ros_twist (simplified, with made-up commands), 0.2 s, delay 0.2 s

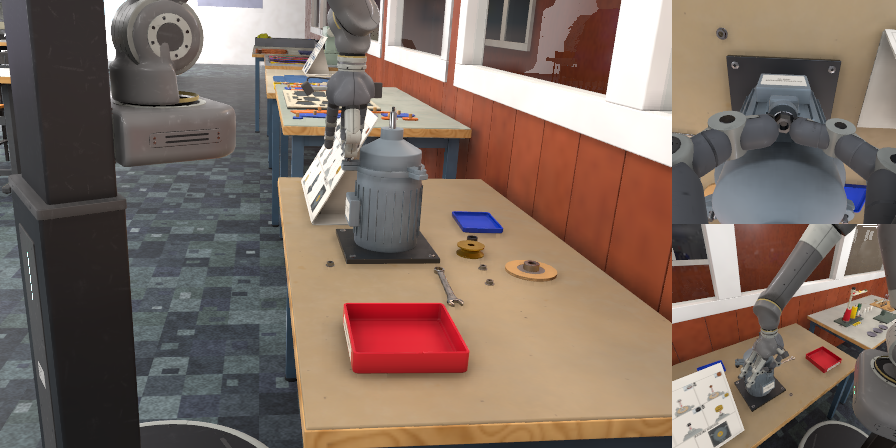R 481 49 210, 0 0 -100, 48 88 0, 8, tips 0 -17 158, 30 111 168, 0 15 160, -30 113 167. Base. Camera -317 -1035 488, 55 77 -31, 82 -57 4

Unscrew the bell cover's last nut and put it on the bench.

twist: {linear: {x: 0.000, y: 0.000, z: 0.000}, angular: {x: 0.00, y: 0.00, z: 0.76}}
gripper: {position: 0.000}
thumb: {thumb_x: 0.000, thumb_y: 0.006, thumb_z: -0.004}
index: {index_x: 0.000, index_y: -0.024, index_z: 0.020}
middle: {middle_x: 0.000, middle_y: -0.005, middle_z: -0.005}
ring: {ring_x: 0.000, ring_y: -0.029, ring_z: 0.023}
cmd_vel: {linear: {x: 0.000, y: 0.000}, angular: {z: 0.00}}
